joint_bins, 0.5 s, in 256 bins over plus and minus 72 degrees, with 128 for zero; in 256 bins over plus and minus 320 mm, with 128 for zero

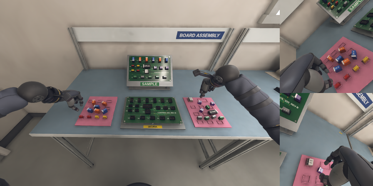R joints 60 46 -47 97 42 -89 49, 625 -291 104, -1 0 -100, 97 -25 -1, 15, tips 15 26 124, 16 67 126, 6 44 74, -10 40 66, -21 39 60. L joints 70 93 -74 126 67 -55 38, 448 384 88, 0 0 -100, -100 4 0, 8, tips 15 -30 125, 16 -63 126, 6 -44 75, -10 -40 66, -21 -39 59. Torso joints 662. Base. Camera 133 11 517, 73 10 -67, 13 -99 0

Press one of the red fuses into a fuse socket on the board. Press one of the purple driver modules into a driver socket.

122 128 127 118 123 138 129 40 128 128 128 128 128 128 128 128 128 128 128 128 128 128 128 123 131 123 132 113 130 147 21 128 128 128 128 128 128 128 128 128 128 128 128 128 128 128 128 128 128 128
